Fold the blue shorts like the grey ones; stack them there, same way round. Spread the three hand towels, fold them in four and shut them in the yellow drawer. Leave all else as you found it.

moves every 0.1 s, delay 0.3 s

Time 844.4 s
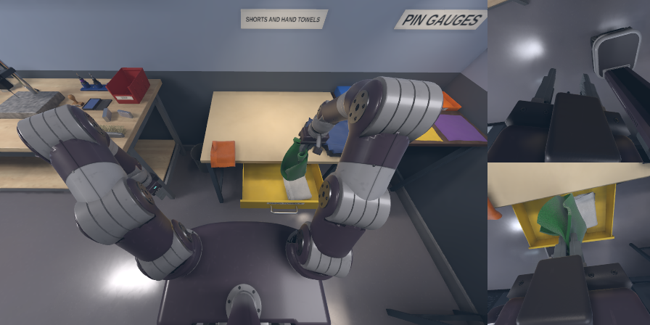C556 R569640364496599514600504500010e559538304 L405673326500600500590500457050e423551304 E500556

hold
hold
hold
hold
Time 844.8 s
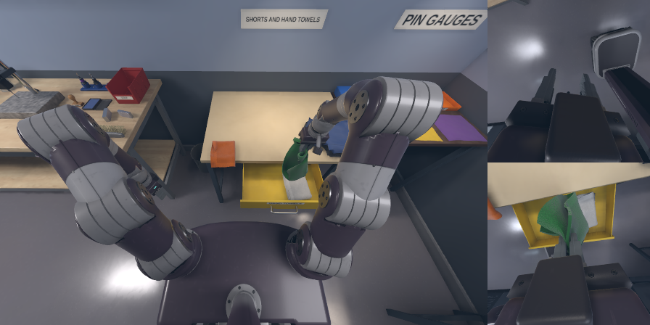C556 R569640364496599514600504500010e559538304 L405673326500600500590500457050e423551304 E500556

hold
hold
hold
hold
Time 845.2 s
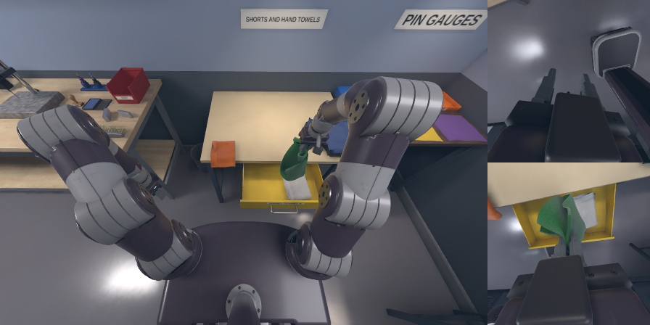C556 R569640364496599514600504500010e559538304 L405673326500600500590500457050e423551304 E500556

hold
hold
hold
B500497500
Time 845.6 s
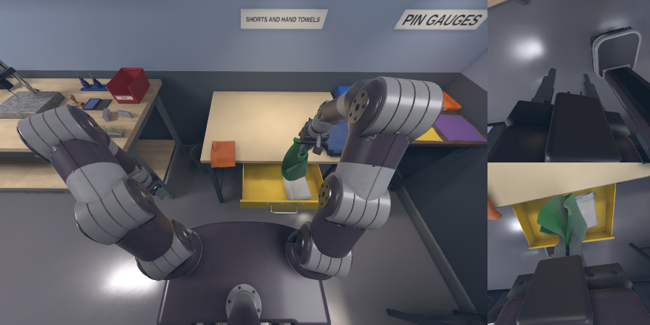C556 R569640364496599514600504500010e559538304 L405673326500600500590500457050e423551304 E500556

B500487500
B500472500
B500457500
B500447500
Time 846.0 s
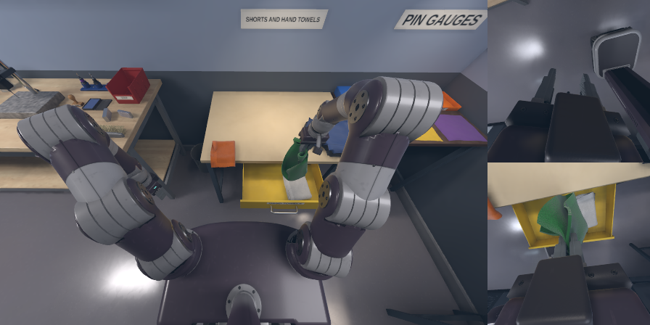C556 R569640364496599514600504500010e560538304 L405673326500600500590500457050e423551304 E500556

B500445500
B500452500
B500464500
B500481500
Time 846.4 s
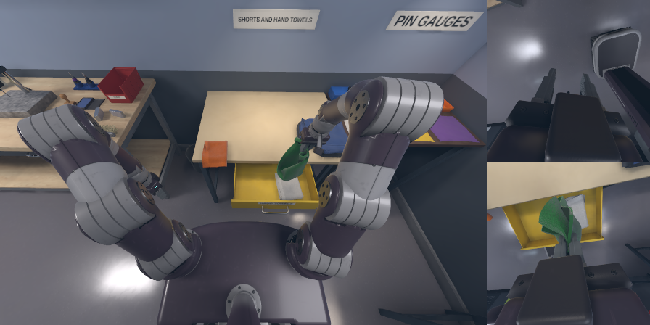C556 R570640364496599514600504500010e561538305 L406673326500600500590500457050e425551304 E500556

hold
hold
hold
hold
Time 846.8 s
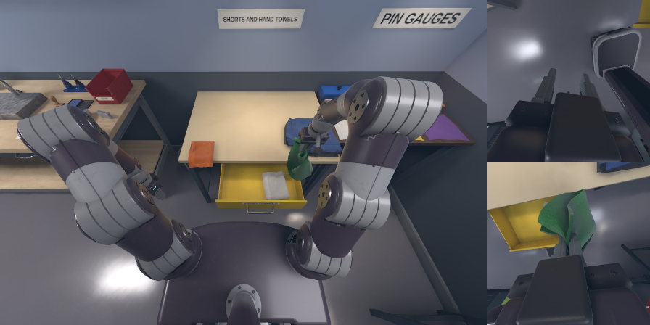C556 R568640364496599514600504500010e556538304 L404672326500600500590501457050e420551304 E500556

hold
hold
hold
hold
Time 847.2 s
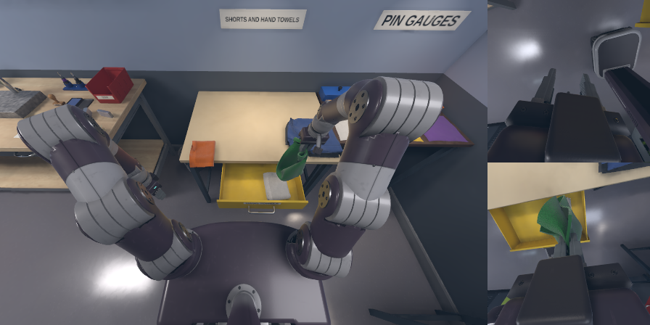C556 R569640364497599514600503500010e560538304 L406673326500600500590500457050e424551304 E500556

hold
hold
hold
hold
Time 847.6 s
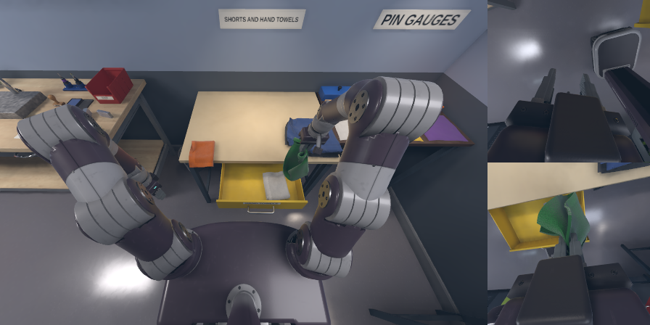C556 R569640364496599514600504500010e559538304 L405673326500600500590500457050e423551304 E500556

hold
hold
hold
hold
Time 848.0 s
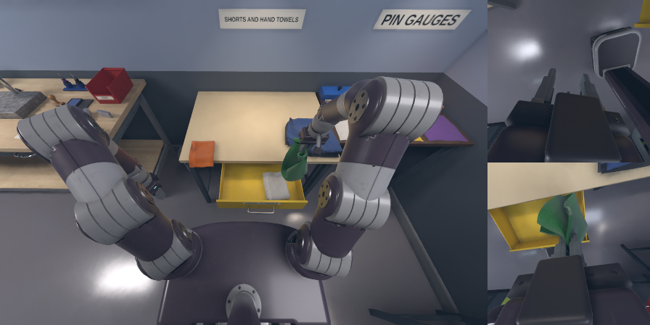C556 R569640364496599514600504500010e559538304 L405673326500600500590500457050e423551304 E500556

hold
hold
hold
hold
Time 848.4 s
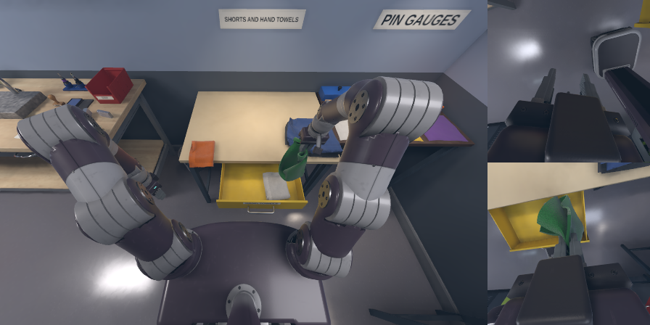C556 R569640364496599514600504500010e559538304 L405673326500600500590500457050e423551304 E500556

hold
hold
hold
hold
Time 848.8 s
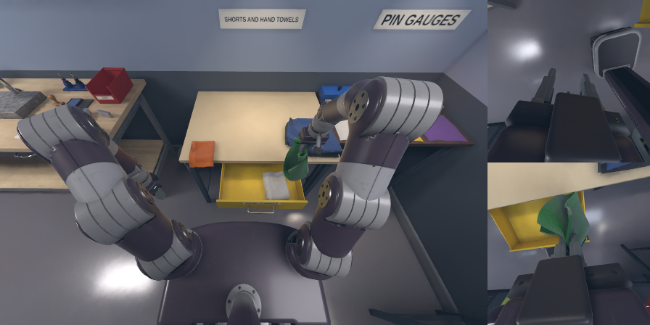C556 R569640364496599514600504500010e559538304 L405673326500600500590500457050e423551304 E500556

hold
hold
hold
hold
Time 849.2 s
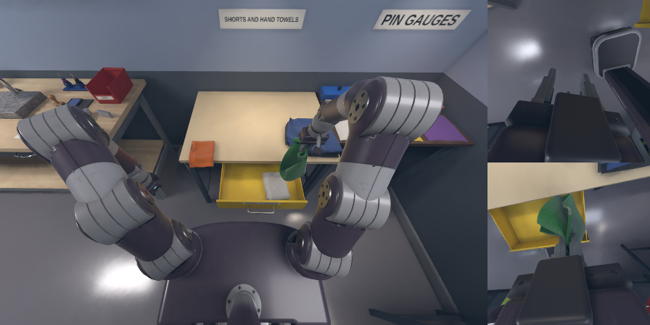C556 R569640364496599514600504500010e559538304 L405673326500600500590500457050e423551304 E500556

hold
hold
hold
hold
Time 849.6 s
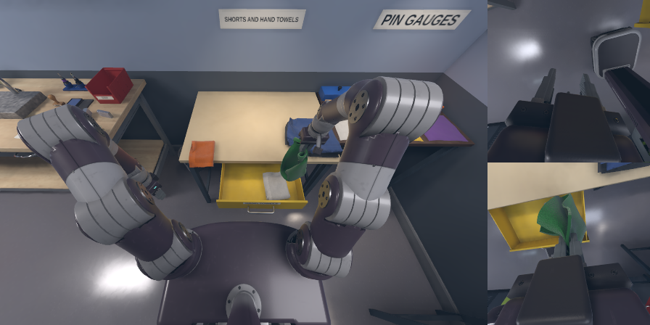C556 R569640364496599514600504500010e559538304 L405673326500600500590500457050e423551304 E500556

hold
hold
hold
hold
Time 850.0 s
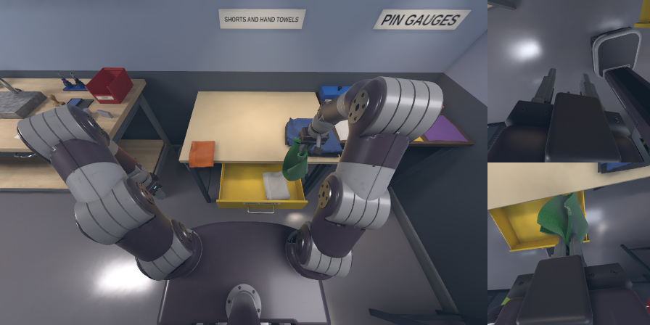C556 R569640364496599514600504500010e559538304 L405673326500600500590500457050e423551304 E500556

hold
hold
hold
hold
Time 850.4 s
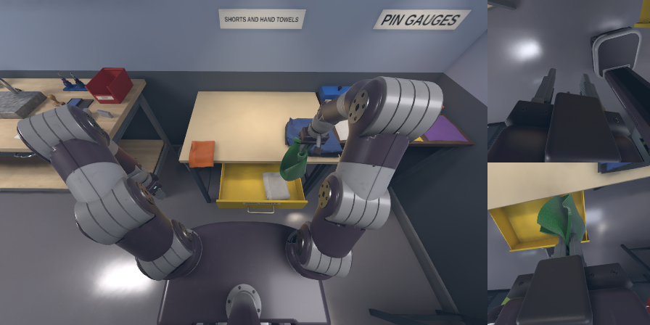C556 R569640364496599514600504500010e559538304 L405673326500600500590500457050e423551304 E500556

hold
hold
hold
hold
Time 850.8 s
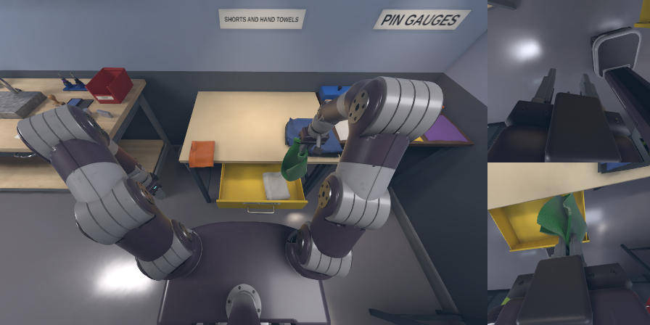C556 R569640364496599514600504500010e559538304 L405673326500600500590500457050e423551304 E500556

hold
hold
hold
hold
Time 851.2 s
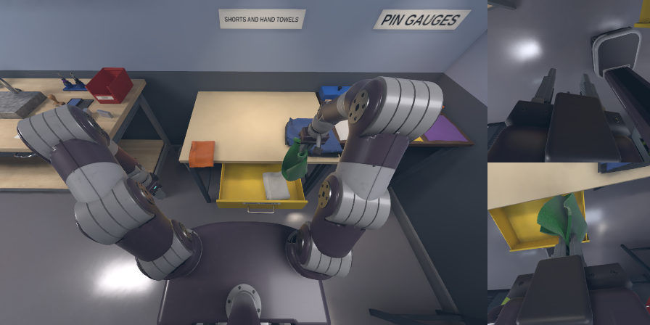C556 R569640364496599514600504500010e559538304 L405673326500600500590500457050e423551304 E500556

L506504501501504501492
L512510504501508501476
L518515505502512502500
L522518506502515502485
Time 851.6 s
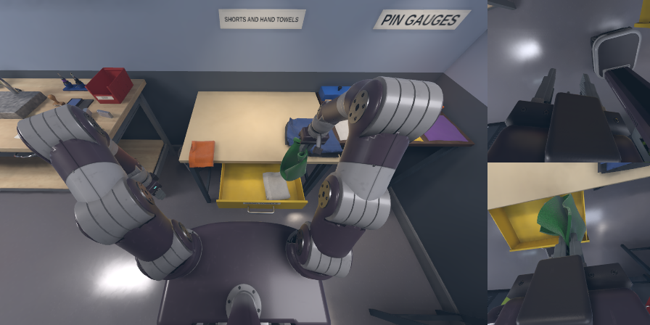C556 R569640364496599514600504500010e559538304 L405673326500600500590500457050e423551304 E500556

L525519505503517502500
L526519504503517502490
L526518502503517502500
L526517501503517502500
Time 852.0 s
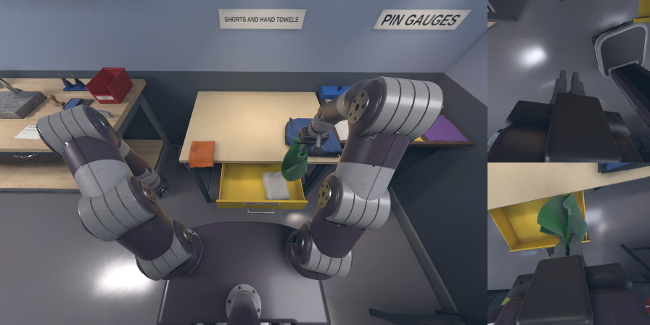C556 R569640364496599514600504500010e559538304 L412679328498600502582503443011e425555309 E500556

L526516500503517502500
L526515498503517502500
L526515496503517502500
L526514494503517502500
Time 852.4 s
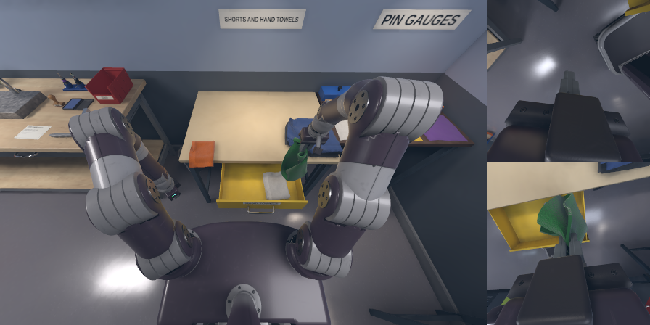C556 R569640364496599514600504500010e559538304 L422687330496600507565508425000e430561315 E500556

L526513493503517501500
L525512492503517501500
L524511491503517501500
L523510489503517501500
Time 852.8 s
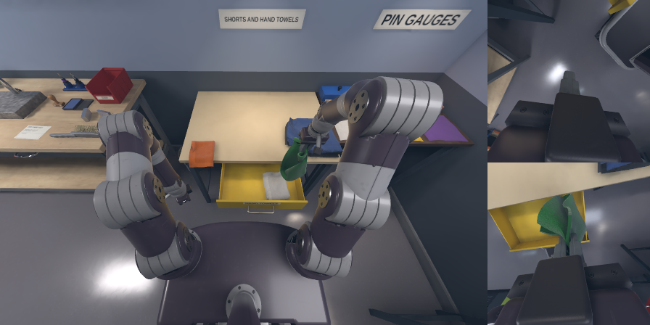C556 R569640364496599514600504500010e559538304 L433694328495599512544513411000e436567321 E500556

L523509488503517501500
L523509487504516501500
L527514489504515501500
L531519492504513500500
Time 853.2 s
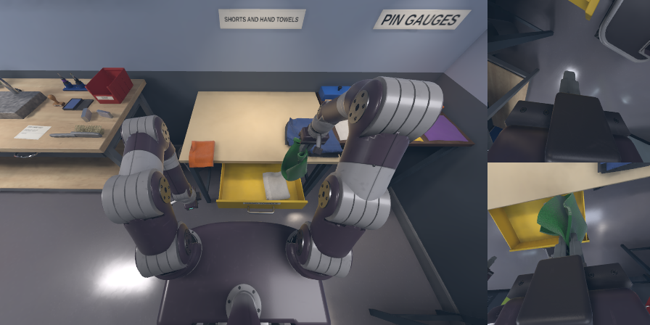C556 R569640364496599514600504500010e559538304 L443699325497599517521517404000e443573324 E500556

L536523495505511499500
L539524496505510499500
L541522497506510499500
L542519498506509498500
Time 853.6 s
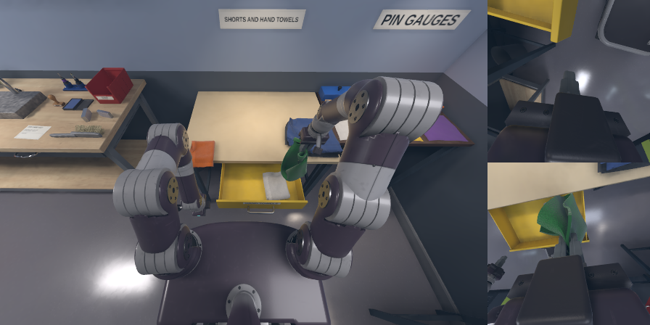C556 R569640364496599514600504500010e559538304 L454705321500598522499522402000e454582327 E500556

L544517502506508498500
L544514506506508498500
L537510507505506498500
L528506507504505498500
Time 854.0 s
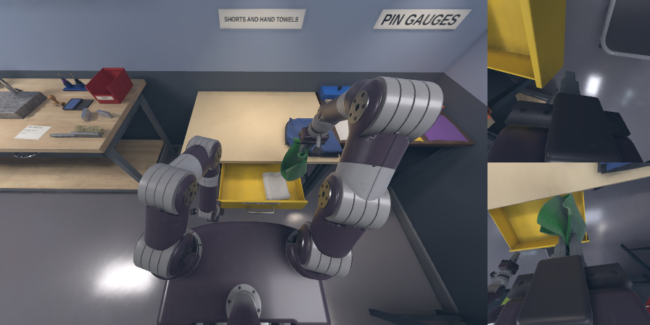C556 R569640364496599514600504500010e559538304 L470714320504596529486530406000e476594325 E500556

L515503504
L505500501
hold
hold
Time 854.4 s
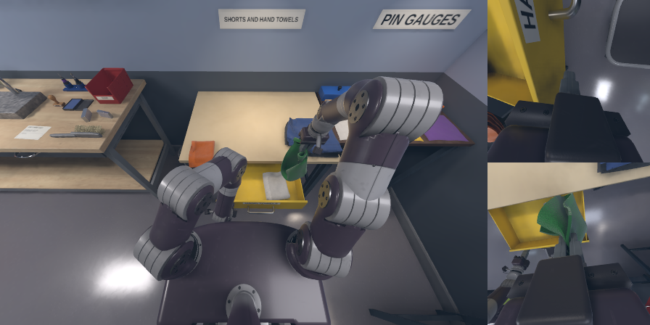C556 R569640364496599514600504500010e558538304 L485719322509593536477537410000e492599318 E500556

hold
hold
L499500500
hold
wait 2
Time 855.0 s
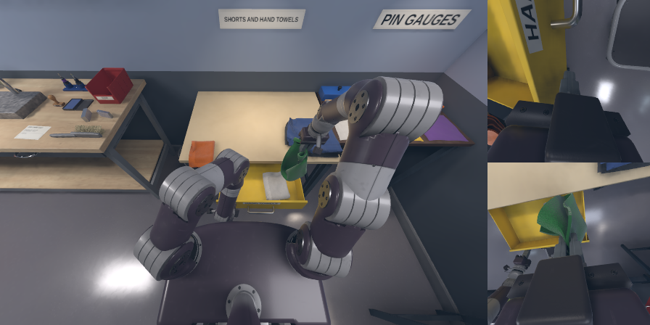C556 R569640364496599514600504500010e559538304 L487719323509593536477537410000e493599318 E500556

L499500508502501500500
L499501517503501500500
L499501522504501499500
L499500527506499498500
L499500534507498498500
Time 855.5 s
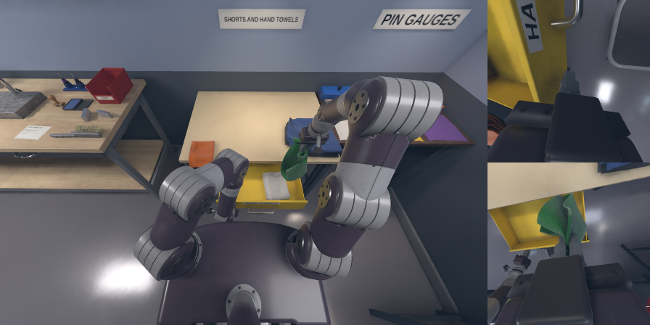C556 R569640364496599514600504500010e559538304 L487720324510592537477538411000e492600319 E500556

L499499538508497498500
L499499542509497498500
L498499544510497498500
L498498546511497498500
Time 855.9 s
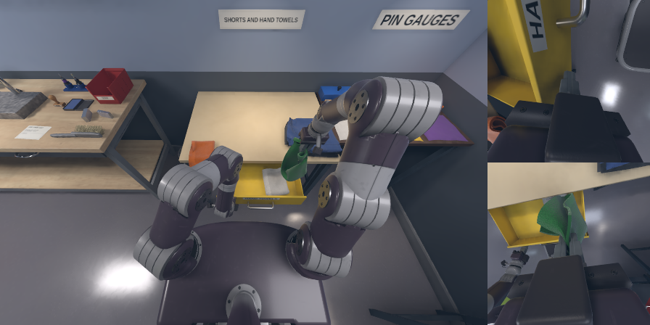C556 R569640365496599514600504500010e558538305 L487720334511590542478544413000e488601323 E500556

L498498546511497498500
L498498546511497498500
L498497546511497498500
L497497545511497498500
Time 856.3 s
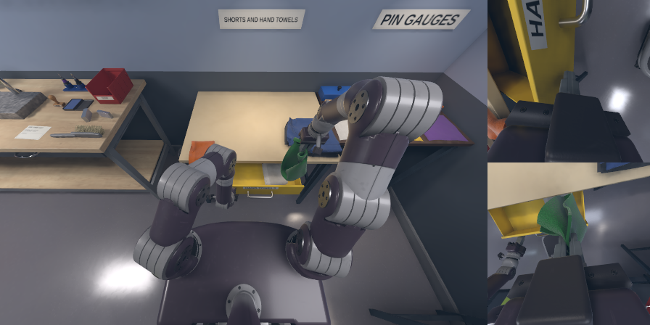C556 R569640365496599514600504500010e558538305 L487720350512584553482554418000e483603327 E500556

L497497545511497499500
L497497541510497499500
L497497536509497499500
L498497530508497499500
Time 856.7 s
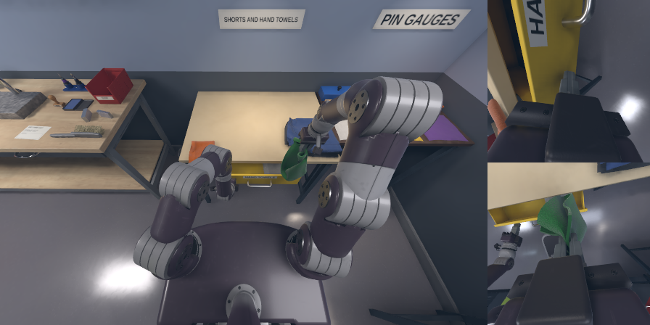C556 R569640365496599514600504500010e558538305 L487721368513576564486565426000e479608330 E500556

L498496524507498499500
L498496515
hold
hold
